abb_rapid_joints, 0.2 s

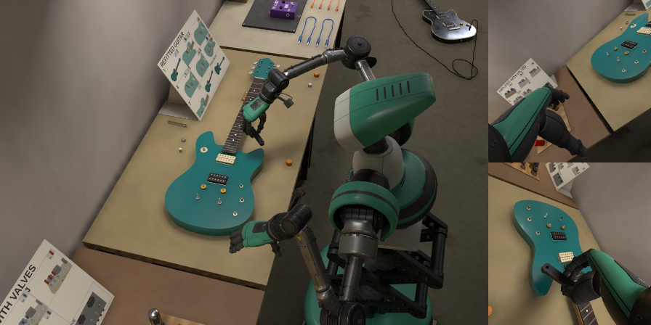R joints 136 59 -111 114 103 -52 5, 526 -132 138, 1 -1 -100, 67 74 0, 13, tips 15 32 124, 24 60 125, 6 60 126, -10 43 56, -22 41 51. L joints 0 70 73 128 92 -113 20, 336 415 259, 0 0 -100, -100 0 0, 96, tips 15 12 123, 21 -106 124, 4 -106 125, -13 -107 122, -28 -104 102. Torso joints 143. Base. Camera 98 1109 1400, 24 -63 -74, -94 -33 -3
T_ROB_R: MoveAbsJ [136.1,58.8,-111.2,113.5,102.7,-52.4,4.9], vmax, fine, tool0;
T_ROB_R: g_MoveTo 13.3;
T_ROB_R: Set_thumb [15.4,31.8,124.3];
T_ROB_R: Set_index [23.8,60.4,125.2];
T_ROB_R: Set_middle [5.8,59.8,125.6];
T_ROB_R: Set_ring [-10.4,42.7,55.8];
T_ROB_R: Set_little [-22.0,41.3,51.1];
T_ROB_L: MoveAbsJ [0.4,69.8,72.8,127.6,91.8,-112.7,19.8], vmax, fine, tool0;
T_ROB_L: g_MoveTo 96.0;
T_ROB_L: Set_thumb [15.0,12.0,123.1];
T_ROB_L: Set_index [21.1,-105.7,124.2];
T_ROB_L: Set_middle [4.0,-106.2,125.3];
T_ROB_L: Set_ring [-12.5,-106.9,121.5];
T_ROB_L: Set_little [-28.2,-104.4,102.2];
Set_torso [143.4];
Set_base [0.0,0.0,0.0];

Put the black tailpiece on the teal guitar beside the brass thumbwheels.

T_ROB_R: MoveAbsJ [136.1,58.7,-111.2,113.6,102.7,-52.5,5.0], vmax, fine, tool0;
T_ROB_R: g_MoveTo 0.3;
T_ROB_R: Set_thumb [15.4,45.8,120.3];
T_ROB_R: Set_index [22.8,53.4,123.2];
T_ROB_R: Set_middle [5.8,51.8,121.6];
T_ROB_R: Set_ring [-10.7,42.9,55.5];
T_ROB_R: Set_little [-21.2,40.5,51.8];
T_ROB_L: MoveAbsJ [0.4,69.7,72.8,127.6,91.8,-112.8,19.7], vmax, fine, tool0;
Set_base [34.9,-5.5,5.8];
